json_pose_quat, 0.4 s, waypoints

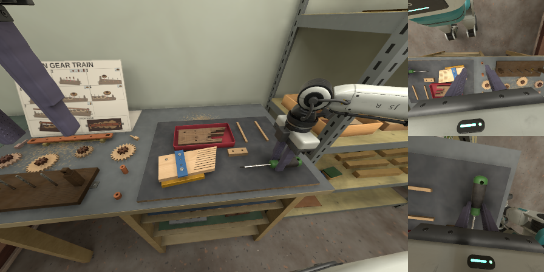R 389 -344 30, -1 0 -100, -99 15 0, 30. L 340 160 315, 0 0 -100, -1 100 0, 56. Base. Camera 152 -20 424, 74 -17 -65, -23 -97 0
{"right": {"position": [0.389, -0.344, 0.030], "rotation": [0.004, 0.653, -0.758, 0.000], "gripper": 0.030}, "left": {"position": [0.340, 0.160, 0.315], "rotation": [0.001, 0.003, -1.000, 0.000], "gripper": 0.056}, "base": [0.000, 0.000, 0.000]}

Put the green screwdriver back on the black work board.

{"right": {"position": [0.389, -0.344, 0.028], "rotation": [0.003, 0.653, -0.757, 0.000], "gripper": 0.020}}
